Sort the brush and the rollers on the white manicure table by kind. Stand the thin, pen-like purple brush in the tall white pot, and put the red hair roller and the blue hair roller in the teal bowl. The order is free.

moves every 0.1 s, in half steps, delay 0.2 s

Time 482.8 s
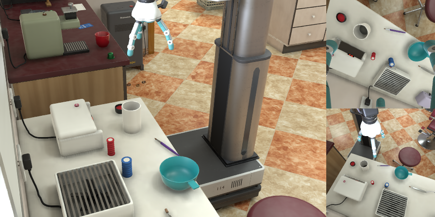C533 R488633557500600500536500407142t500418647i571541647m429541647e499571580

hold
R499500499493506502500t500504500i497498500m503498500
R494498497485514505500t500507500i494497500m506497500
R491496498476522508500t500510500i492495500m508495500
R490492496471530511500t500510500i491495500m509495500
R488486495467534513500t500508500i491495500m509495500
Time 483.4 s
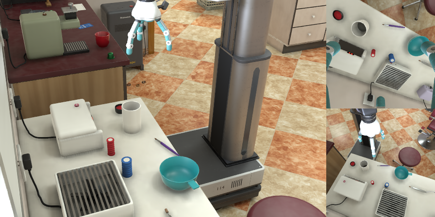C533 R487633556496599491527492404133t500426647i564537647m436537647e500571585

R485480492464538513500t500506500i491495500m509495500
R483474492461540513500t500505500i491495500m509495500
R483468492460542512500t500506500i491495500m509495500
R482464490458546508500t500507500i491495500m509495500
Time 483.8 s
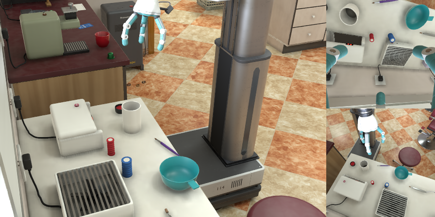C533 R484629554483594471506472404112t500435647i555532647m445532647e504571593

R482460487456548507500t500508500i491494500m509494500
R478456486456552504500t500508500i491494500m510494500
R475454483453558501500t500508500i490494500m510494500
R469458480454562494500t500508500i490494500m510495500
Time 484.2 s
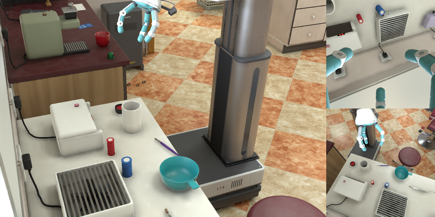C533 R479621551465581453478444420089t500444647i544525647m456525647e511571603

R469468478457564485500t500508500i495498500m505498500
R466480475461566481500t500508500i496498500m504498500
R466492475465566476500t500509500
R466498475465566474500t500505500
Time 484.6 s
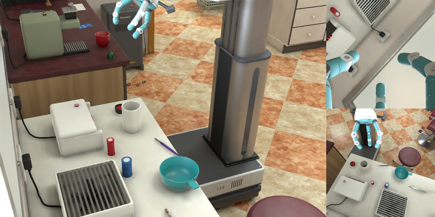C533 R472613546445567451441427465066t500455647i534520647m466520647e515571600

R466500475465564474500m501499499
R468500476465562476500t500504499i494496498m506496498
R469500478465560479500t500503500i499500500m500499500
R472500480468554482500t500502500
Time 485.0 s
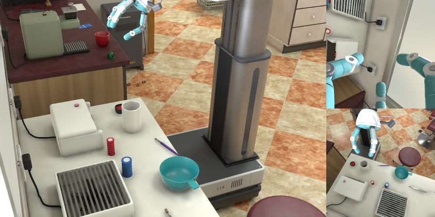C533 R464613541437567461424437516058t500461647i531518647m469518646e512571588

R475500483472548486500m498502501
R478498486475542489500m499501500
R479498487478536491500
R482500490481528494500
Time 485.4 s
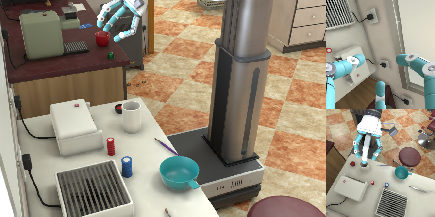C533 R459613537432567471431453555057t500463647i531519647m468518647e509571579

R488500492486522495500
R494500495490516496500
R497500497
hold
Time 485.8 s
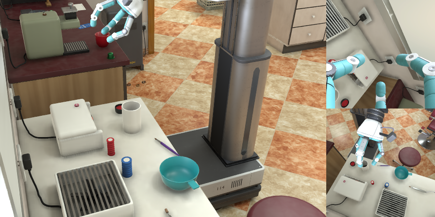C533 R456613535430567476440463571058t500463647i531519647m468518647e508571574

hold
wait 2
R500506500e501506501
R500514500e500514500
R500522500e501522501
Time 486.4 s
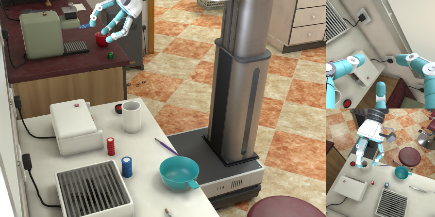C533 R456613535430567476440463571058t500463647i531519647m468518647e508572574

R500528500e501528501
R500534500e501536501
R500542500e500540500
R500548500e499544501
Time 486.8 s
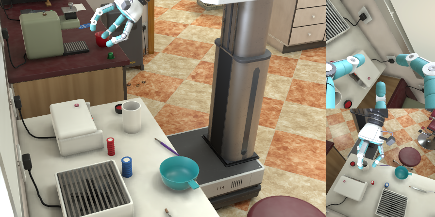C533 R456618535430567476440463571058t500463647i531519647m468518647e508578574

R499554501e497546500
R499558501e494544497
R500556500e496544499
R500554500e499544499
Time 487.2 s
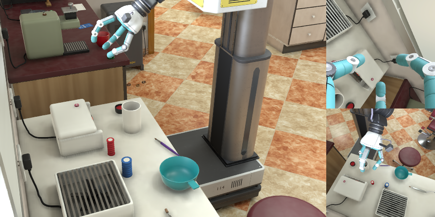C533 R456628535430568476440463571058t500463647i531519647m468518647e507588574

R501550501e500544500
R501552501e500544500
R500552500e500544500
R500552500e499544499
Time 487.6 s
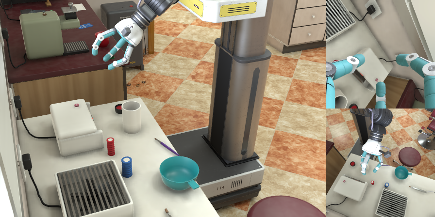C533 R456638535431568476440464571058t500463647i531519647m468518647e507598574

R500550500e500544500
R500550500e500544500
R500552500e499544499
R500552500e499544499
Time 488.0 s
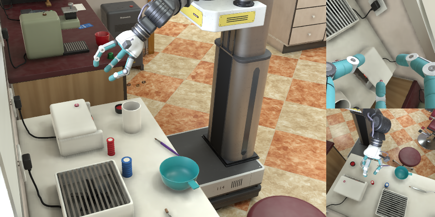C533 R456648535431568476440464571058t500463647i531519647m468518647e507608574

R500552500e499544499
R500550500e500544500
R500550500e500544500
R500552500e500544500
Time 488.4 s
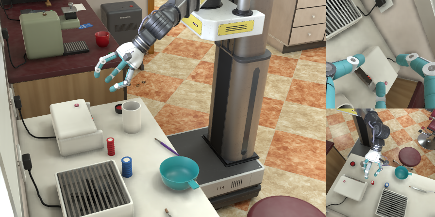C533 R456658535431568476440464571058t500463647i531519647m468518647e507618574

R500552500e499544499
R500552500e500544500
R500552500e500544500
R500552500e500544500
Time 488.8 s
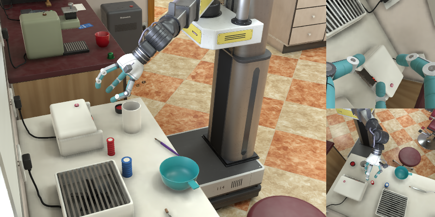C533 R456668535431568476440464571058t500463647i531519647m468518647e507628574

R500550500e500544500
R500552500e499544501
R500552500e499544501
R499552501e499544501
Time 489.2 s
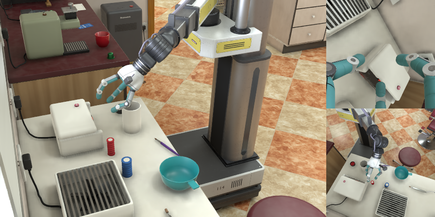C533 R456678535431568476440464571058t500463647i531519647m468518647e507638574

R500552503e499544501
R501550501e500544500
R500550500e500544500
R500550500e499544499
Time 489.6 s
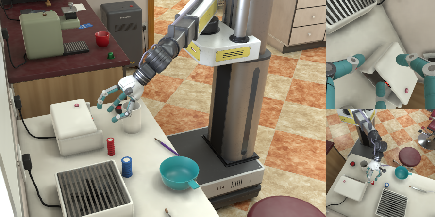C533 R456688535431568476439464571058t500463647i531519647m468518647e507648574

R500552500e499544499
R500552500e499544499
R500548500e500544500
R500540500e504544501
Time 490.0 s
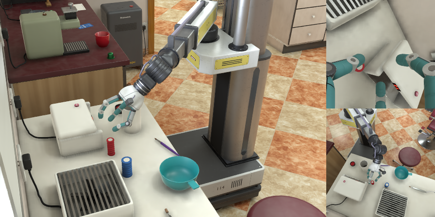C533 R456697535431568476440464571058t500463647i531519647m468518647e507655574

R500532500e504538501
R500524500e501526501
R500514500e500516500
R500508500e500508500
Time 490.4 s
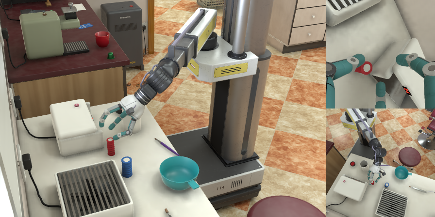C533 R456706535430567476440463571058t500463647i531519647m468518647e508666574

hold
hold
hold
R500504500
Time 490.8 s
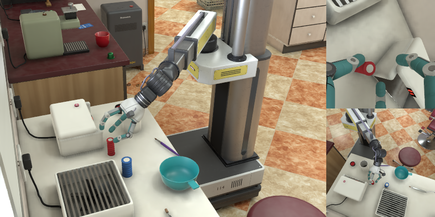C533 R456708535430567476440463571058t500463647i531519647m468518647e508667574

R500518500e500518500
R500534500e500534500
R500548500e497542500
R499550501e497546500
R499546501e500546500
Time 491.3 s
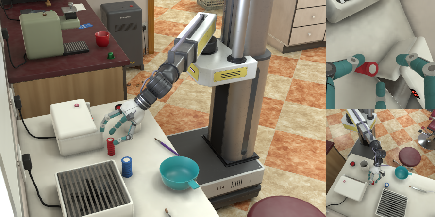C533 R456713535430567476440463571058t500463647i531519647m468518647e508673574

R500532500e501534501
Re501516501
hold
hold
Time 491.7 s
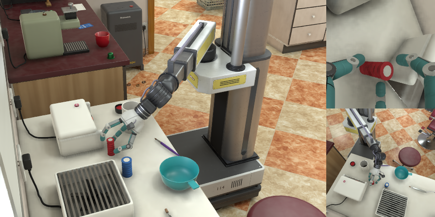C533 R456721535430567476440463571058t500463647i531519647m468518647e508680574

R500500500
hold
Rt500503500i497498500m502499500
Rt500506500i495497500m504497500
Ri495497500
Rt500506500i495497500m504498500
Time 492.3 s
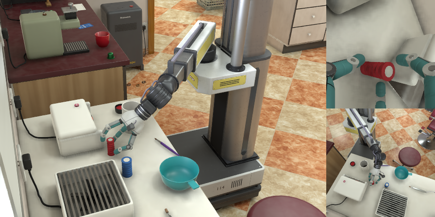C533 R456721535430567476440463571055t500465647i530518647m469518647e508680574

Rt500506500i495497500m504498500
Rt500506500i495497500m504498500
Rt500506500i495497500m504498500
Rt500505500i495497500m504498500
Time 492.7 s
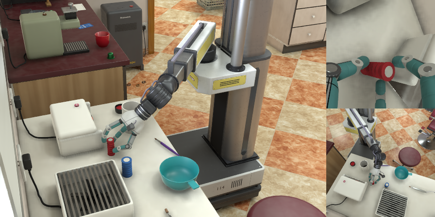C533 R456721535430567476440463571041t500473647i524514647m474515647e508680574

Rt500505500i495497500m504498500
Rt500505500i495496500m504497500
Rt500503500i495496499m502499500
Rt500502499i497498498m503498499
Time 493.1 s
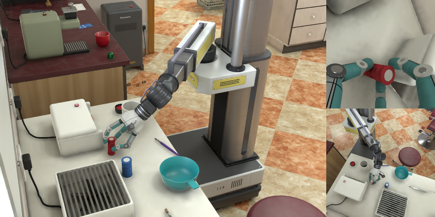C533 R456721535430567476440463571029t500479647i518511647m478513647e508680574

Rt500506497i493497496m507496497
Rt500508496i490495495m510493495
Rt500506497i493496497m508494496
Rt500506498i495497498
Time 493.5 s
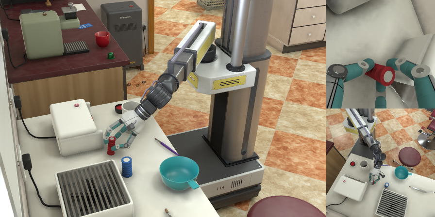C533 R456721535430567476440463571025t500481646i516509646m479513647e508680574

Rm508493496
Ri494498498
Rt500507497
R500498500
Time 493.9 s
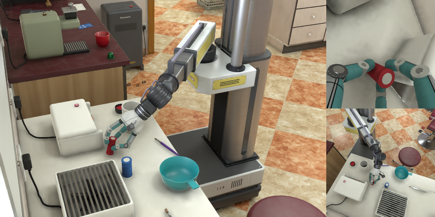C533 R456721535430567476440463571025t500481646i515508646m479513646e508680574

R500490500m509492496e500490500
R500474500i494497497e500474500
R500456500t500507497e501460501
R500444500m510491495e504454504
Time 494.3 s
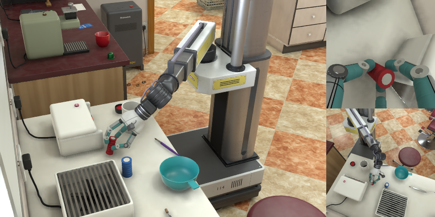C533 R456719535430567476440463571024t500481646i514509646m479513646e508677574

R500442500t500508497e504454504
R500446500e503456503
R500450500e501456501
R500460500i494498497m511490494e497456500
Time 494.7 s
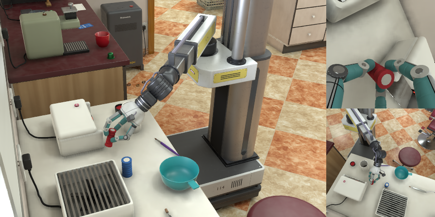C533 R456709535429566475441462571024t500481646i514508645m479512646e508667574

R499476501i493497497e496472499
Rt500509496
hold
Ri495498498m510491495
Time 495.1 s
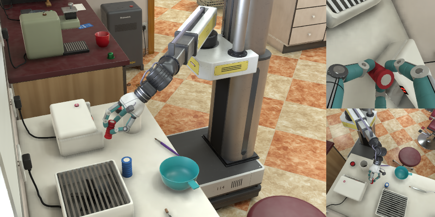C533 R456702535430567476440463571024t500481646i514509645m479512646e508661574

hold
hold
R514500494500492500500
R533500484500484500500
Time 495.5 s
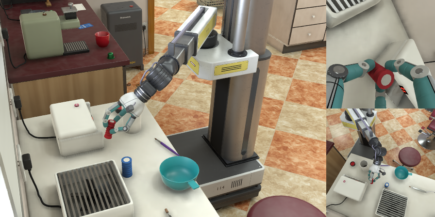C533 R456702535430567476440463571024t500481646i514509645m479512646e508661574

R552498475500474500500
R565500467500466500500
R579500461500460500500
R586500456500456500500t499508496i496498498m511490494
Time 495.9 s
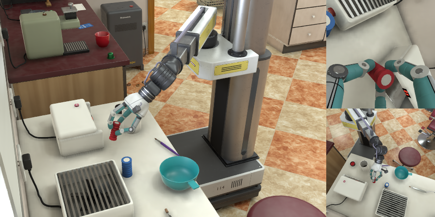C533 R464702531434567466431463562024t500481646i514509645m479512646e514661576

R591500453500452500500
R590500454499452499500
R591500453499452499500
R588500453500452500500
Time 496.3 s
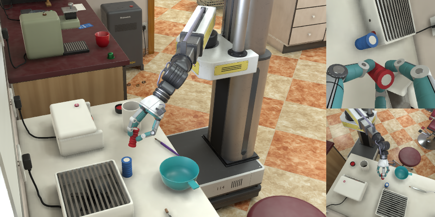C533 R483702521448567447415462536024t500481646i514509645m479512646e522661578

R590502451501452499500t499509496i497498499
R588504453501452499500
R584508455506456497500
R577516456510460495500
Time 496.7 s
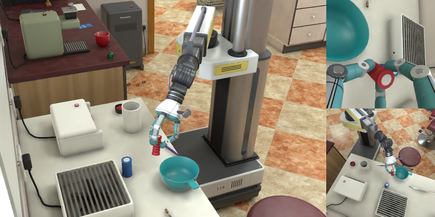C533 R503703510470568433407463504024t500481646i514509646m479512646e527661576

R552530466519472493500
R520542481531488493500
R502546491535496494500
R497542494535500494500
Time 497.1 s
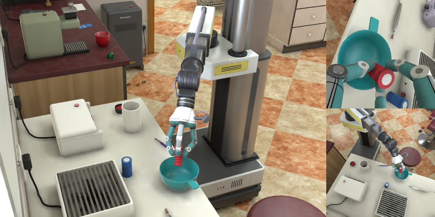C533 R517707502488575435408467478024t500481646i514509646m479512646e528661565

R497534494532500494500
R497528494529500494500
R498522496524500495500
R500516497520500496500
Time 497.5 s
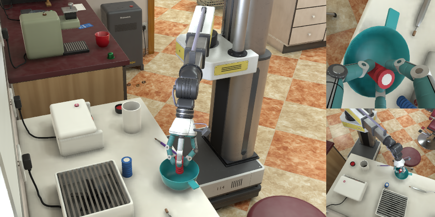C533 R517716502492589456407477471024t500481646i514509646m479512646e526661552

R500512497515500498500
R500508497513500498500
hold
R500502500503500500500
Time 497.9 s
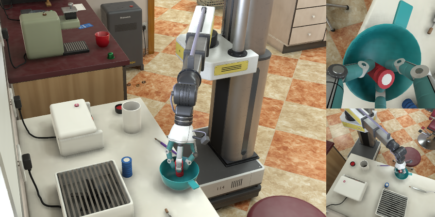C533 R517719501495595469407484468024t500481646i514509646m479512646e524661545

hold
hold
Rt499506498i497499499m507493496
Rt500501500i499500500m502498500
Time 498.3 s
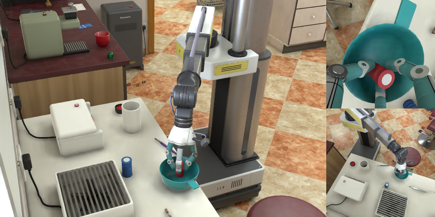C533 R517720501495596471406485468024t500481646i514509646m479512646e524661544

Rt500499500i501500500m499500500
hold
Rt500499500i501501500m500500499
Ri501501500m499500500
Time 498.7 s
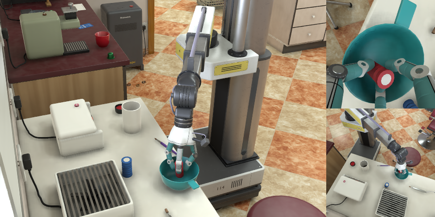C533 R517720501495596471406485468027t500479647i515509646m477513647e524661544

Rt500496500i504502500m497502500
Rt500496499i504502500m496502500
hold
Rt500499500m499501500
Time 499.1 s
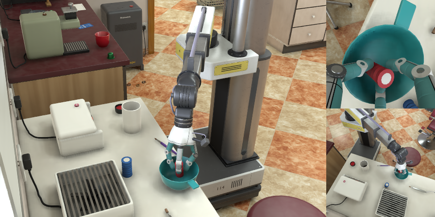C533 R517720501495595471406485468032t500477646i517510646m476514647e524661544

hold
Ri501501500
Rt500499500i503502500m501500500
Ri503502500m501499500
Rm502499500
R500498500497500500500t500496500i504502500m499500500
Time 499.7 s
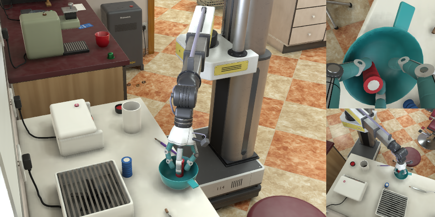C533 R517720501495595471406485468037t500474646i521513646m474515646e524661544

R499494499492500500500t500493500i506503500m496502500
R499488499485500502500t500490500i509505500m493504500
R499480499476500505500t500490500i510506500m491505500
R499472499469500507500t500492500m493504500
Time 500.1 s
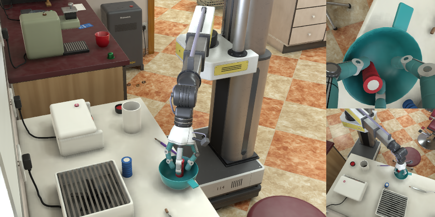C533 R516719501495594467407484469046t500469646i526515646m473515646e525661547

R500464497462500506500
R496456499459500506500i502501500
R478452504461500508500
R454452509466500507500
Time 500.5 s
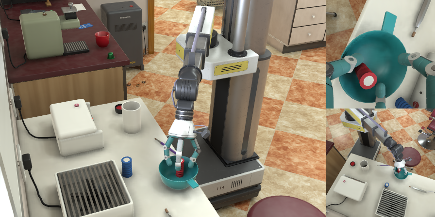C533 R516713500491583445407472474065t500459646i535520646m465520647e527661560

R424462515475500504500
R403476521485498502500
R395488521492498500500
R401494521494498500500
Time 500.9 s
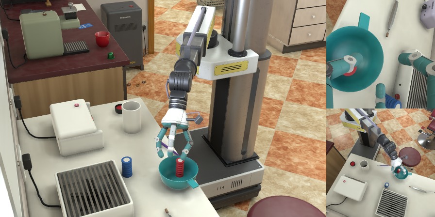C533 R504703501488569429409464481065t500459646i535520646m465520647e516661571

R410496519497498500500
R423498517
R434500513501498501500
R444500511
